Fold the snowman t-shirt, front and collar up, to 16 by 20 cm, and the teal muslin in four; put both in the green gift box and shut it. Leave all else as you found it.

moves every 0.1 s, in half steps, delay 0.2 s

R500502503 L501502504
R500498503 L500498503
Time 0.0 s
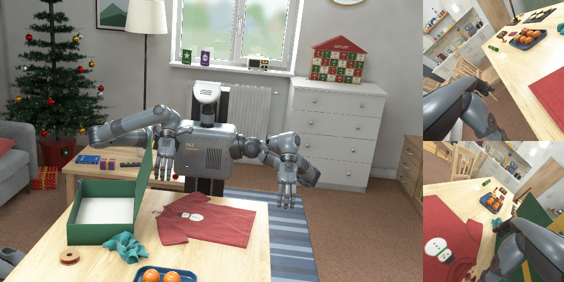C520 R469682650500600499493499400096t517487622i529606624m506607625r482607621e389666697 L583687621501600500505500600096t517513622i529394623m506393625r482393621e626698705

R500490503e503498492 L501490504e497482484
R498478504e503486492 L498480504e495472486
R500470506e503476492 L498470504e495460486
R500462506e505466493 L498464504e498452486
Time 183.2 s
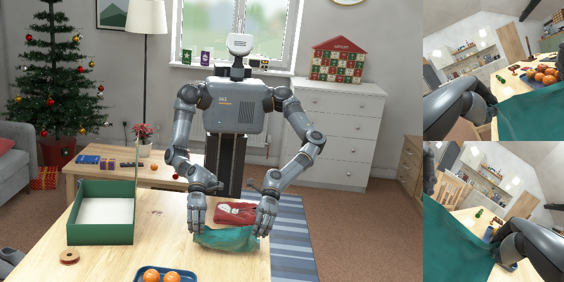C520 R505703578506590456493457410000t514546621i524555624m506558625r487551621e473686708 L556700575473587459498542591000t514453620i524446624m506445624r487451621e621652692

R502516517 L500514518500500497500
R502518520497500500500 L502516523500500497500
R503516521 L501518526
R503516524497500500500e502500496 L501518526
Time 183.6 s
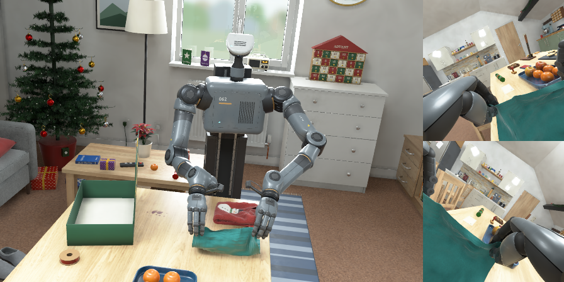C520 R506706580506589455493455411000t514546621i524555624m506558625r487551621e473688711 L556703578475588459499542591000t514453620i524446624m506445624r487451621e623654694

R501514526e500500497 L503516527499498499500
R500514527497500500500e496498498 L504516531
R503512530494500500500e496498501 L504514531
R502514533494500500500e494500503 L504514534499500501500
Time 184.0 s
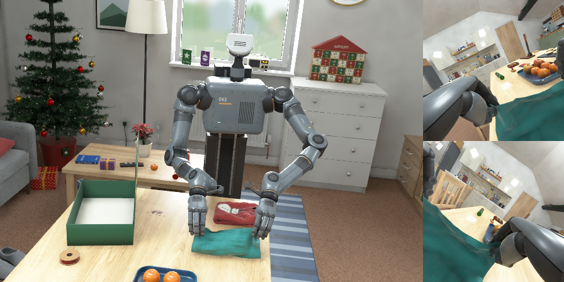C520 R506709585506588453493454412000t514546621i524554624m506558625r487551621e471690716 L557706583476588458499543590000t514453620i524446624m506445624r487451621e625658697

R505514533494500500500e498502504 L502516536e497512505
R504516531494500500500e507504505 L504518534e496512504
R504516531494500500500e512504508 L505518533497500500500e494514508
R502518533496500501500e512504508 L504518534
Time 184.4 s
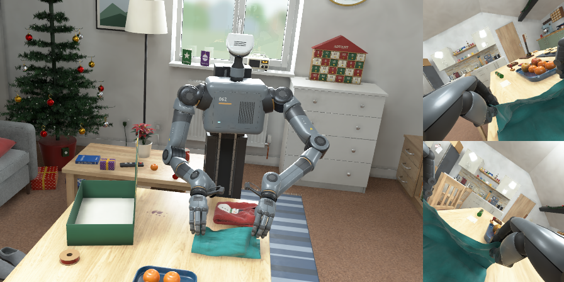C520 R507712592506586449492450414000t514546621i524554624m506558625r487551621e469692723 L558710590476587458499543590000t514453620i524446624m506445624r487451621e629660702

R502518533494500503500e511504506 L504518534
R504518531493502501500e500500503 L502518533
R503518530494500500500e492496497 L503520530
R501518528496500498500e497498497 L503520530
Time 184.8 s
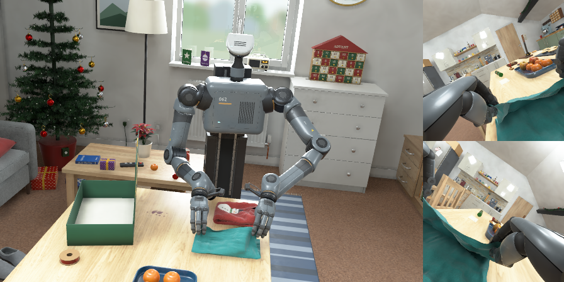C520 R508715598505584446492446416000t514546621i524554624m506558625r487551621e469694730 L559713597476587457499545590000t514453620i524446624m506445624r487451621e631663706

R503516527496500498500e507502499 L504520529
R504518526497500500500e511502498 L503520527
R503518524 L503520524
R502518523499500501500 L503520521
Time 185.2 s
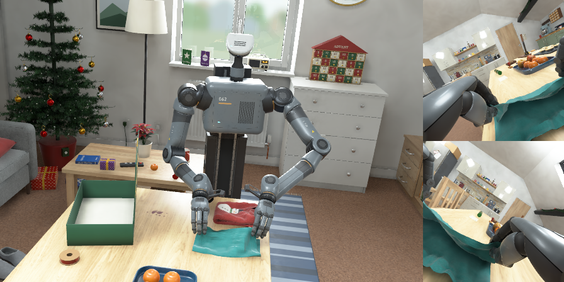C520 R509719603505582443492444418000t514546621i524554624m506558625r487551621e468695735 L559718602476587457499544590000t514453620i524446624m506445624r487451621e633666710

R502516520497500500500 L503518521
R502516520497500500500e505500488 L502516520
R502514517e497498481 L503518519
R501514516e498498480 L502518517
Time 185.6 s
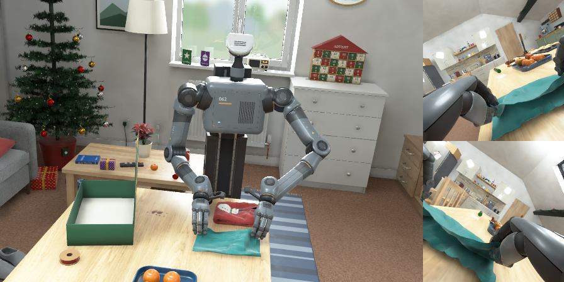C520 R509723607505581442492443419000t514546621i524554624m506558625r487551621e469695739 L560722606476587457499544590000t514453620i524446624m506445624r487451621e633668714

R501512513 L501514513
R501508510 L501508510
hold
hold
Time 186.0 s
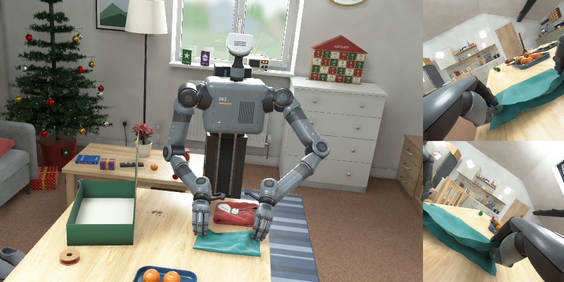C520 R509725610505581442492442419000t514546621i524554624m506558625r487551621e468695741 L560725609476587457499544590000t514453620i524446624m506445624r487451621e633670716

hold
hold
R500498503t506522489 Lt506480490m500509496
Rt505515493i499489495m500492496r500501500 L500498503t505486494i499511495m500506497r500498500
R500498503t503497500i500501499m500500498r499508500 L500496503t503504501i500499499m500498500r499490500
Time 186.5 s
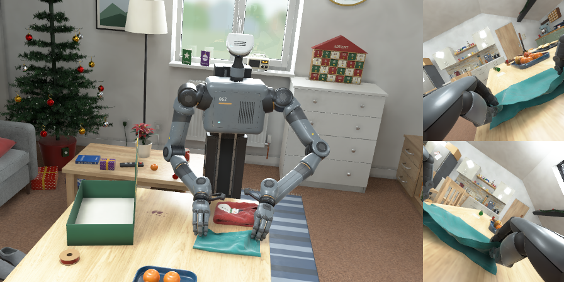C520 R509724610505581442492442419000t514546621i524554624m506558625r487551621e468695741 L560725609476587457499544590000t514454620i524446624m506445624r487451621e633670716

R499496501t503491502i500503500m500500499r499507500 L500496503t502510503i500496500r499493500
R500496503t503483503i501509501m500506500r499510500 L500496503t503518503i501490500m500492500r499492500
R500496506t502487503i501506501m500503501r500504500 L500496506t502513503i501494501m500497500
R500498508t500489501i501508500m500507500r499508500 L500496508t501511501i501492500m500493500r499492500
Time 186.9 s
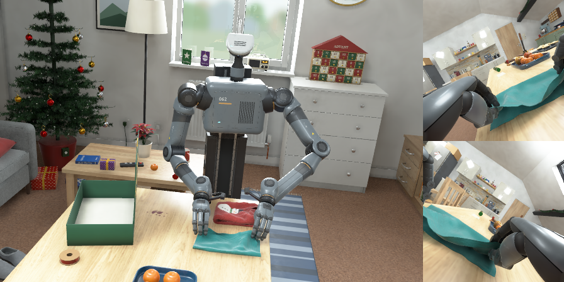C520 R509724610505581442492442419005t517538623i525558624m506559624r486558621e468695741 L560724609476587457499544590004t516463623i525442624m506442624r487443621e634669715

R499498511t500493500i501507500m500507500r499508500 L501498513t500508500i501493500m500493500r499491500
R501498516 L502498517t499505500m500493500r499492500
R502496520m500503500 L502496520
R500494521 L500492521t500501500
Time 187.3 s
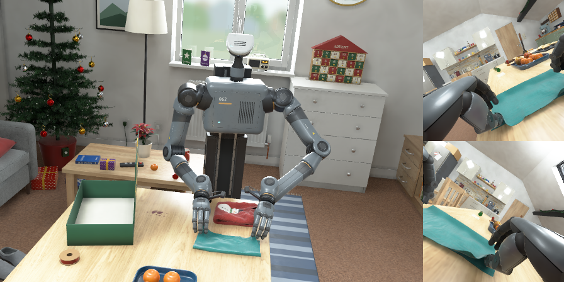C520 R510723611505581442492443419025t517526624i525568625m506568625r486568621e467695742 L560723611476587457499544590025t517474624i525432624m506433624r486433621e635669717

R500490521 L502490523
R500484521 L500484521
R502476520 L500476518
R501468516 L502466514e507482483
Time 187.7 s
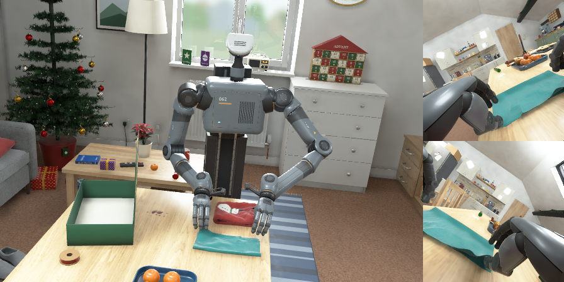C520 R510719616505581442492442419027t517525624i525569625m506568625r485569621e466695746 L560719615476587457499544590027t517475624i525431624m506431624r485431621e638668719

R501458510 L499458511e508476479
R500448506 L501448507e507472478
R500444503 L501444504e506472476
R500466503 L500466503e500482479
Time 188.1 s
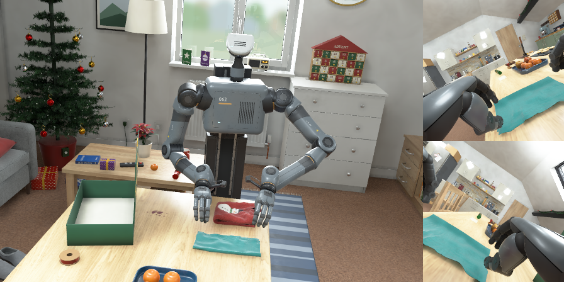C520 R510711617505581442492442419027t517525624i525569625m506568625r485569621e465695747 L561711617476587457499544590027t517475624i525431624m506431624r485431621e642663718

R500490503 L500490503e492494483
R500500503 L500500503
hold
R500502503 L501500504
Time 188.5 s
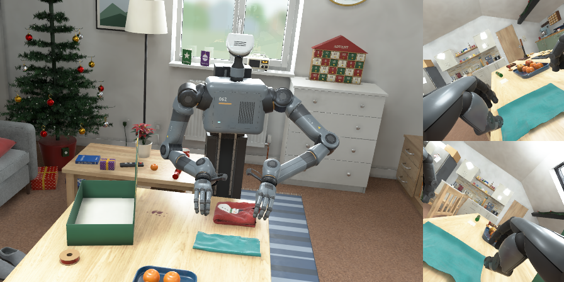C520 R510706617505581442492442419027t517525624i525569625m506568625r485569621e464694746 L561706617476587457499544590027t517475624i525431624m506431624r485431621e643661717

R503500497507500502500 L509496513499500499500
R505500490515500502500t500499500m500501500r500501500 L519490521
R508498488520500501500 L527486527497502497500
R508498488525500501500 L529482530497504497500
R509498486527500503500 L531480534497506497500
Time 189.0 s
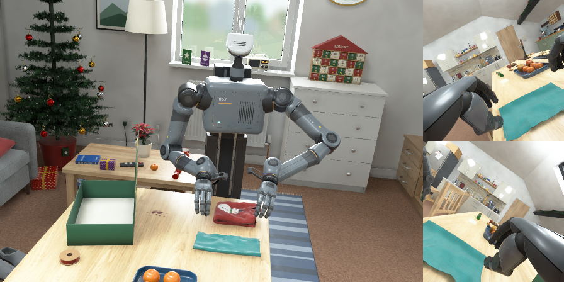C520 R510706616504586448493449414027t517525624i525569625m506569625r485569621e464694740 L563704619476587456499545589027t517475624i525431624m506431624r485431621e647658721

R508498485527500503500t500499500i500501500 L533480537497506497500
R509500484527498503500e516486416 L536480540499508496500e527462519
R512500484527498506500i500501500m500501500r500501500 L536478540497510494500e527456519
R512500484525498507500 L537478542497510494500e527458527
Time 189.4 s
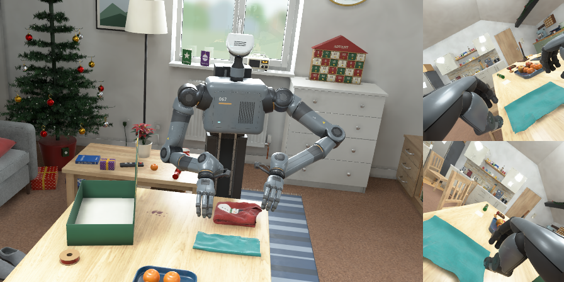C520 R512706613503594467493467406029t517524623i526569625m506569625r485569621e466693728 L571699627477586455504547588027t517475624i525431624m506431624r485431621e654651728

R514498485524498506500t500499500i500501500m500501500r500501500 L539478543499510496500e524458530
R515500487522494504500 L540478545497512497500e521454530
R513502488520490504500t500498500i500501500m500501500r500501500 L540478545497514497500e517454531
R512502487520486504500t500499500 L538478546499516496500
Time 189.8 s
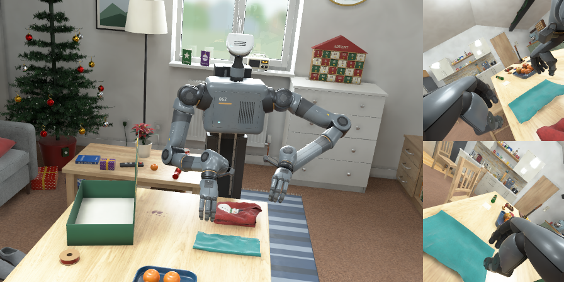C520 R515706609499599485496485401030t517524623i526570625m506570625r485570621e470690716 L579694635477587456513548587027t517475624i525431624m506431624r485431621e661640738

R513504488518480502500t500498500i500501500m500501500r500501500 L537480545497516494500
R515506489517476501500t500499500i500501500m500501500r500501500 L540482545496516496500
R512508489516474499500t500499500i500502500m500502500r500501500 L540482545497518497500
R512506489513472499500t500499500i500501500m500501500r500501500 L536484543500520497500
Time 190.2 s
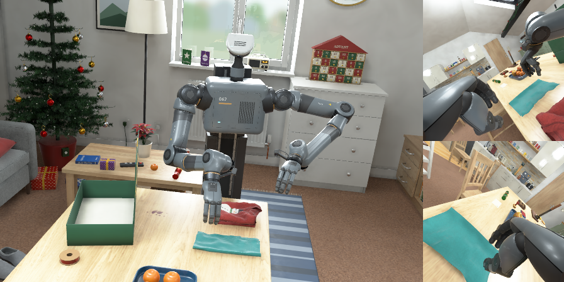C520 R518707606497600500510501400033t517522623i526571625m506571625r485571621e472686707 L587688644475587457526549583027t517475624i525431624m506431624r485431621e664628751

R512508492513472499500i500501500m500501500r500501500 L532484541500520497500
R512508495510474499500t500499500r500501500 L532486539499518499500
R510508496509474498500t500499500i500501500m500501500r500501500 L532486536497516497500
R509506498507476499500t500499500 L525486531497516497500
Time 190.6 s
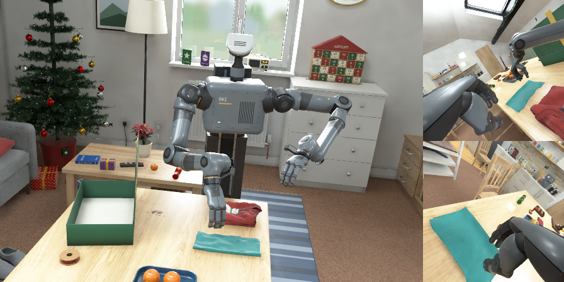C520 R521708604496599511530511405035t517521623i526572625m506573625r485573621e472682701 L593685652471587461539548578027t517475624i525431624m506431624r485431621e663632767

R507506499504480499500 L517490525499514499500
R506504500 L510496518500508500500
R501502501501498499500 L504498510
hold
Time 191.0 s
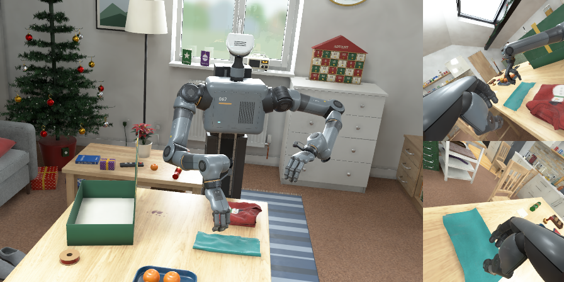C520 R523709603495599514545515412036t517520623i526573625m506573625r485573621e472680698 L597682658468587463548548573027t517475624i525431624m506431624r485431621e660638776

hold
R503502503500492500500
R507504502500482500500t500499500r500501500
R510506502499478501500
